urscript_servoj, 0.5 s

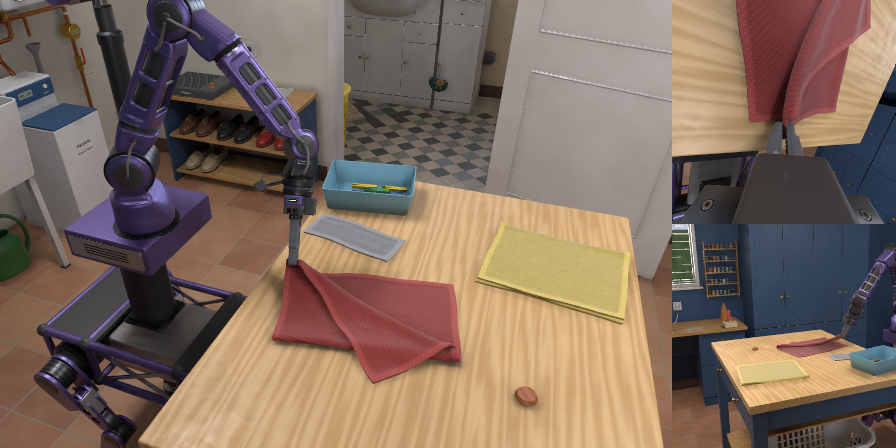R joints -28 20 -17 123 -36 43 28, 429 -30 927, 10 -48 -87, 17 -85 49, 4. Torso joints 87. Camera 837 -842 1626, -29 78 -56, 94 35 0
servoj([-0.4881, 0.3498, -0.3015, 2.1511, -0.6209, 0.7564, 0.4822])
rq_move(241)
set_torso([0.087])

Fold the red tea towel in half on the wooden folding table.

servoj([-0.5018, 0.3698, -0.3039, 2.1601, -0.6374, 0.7397, 0.5178])
rq_move(255)
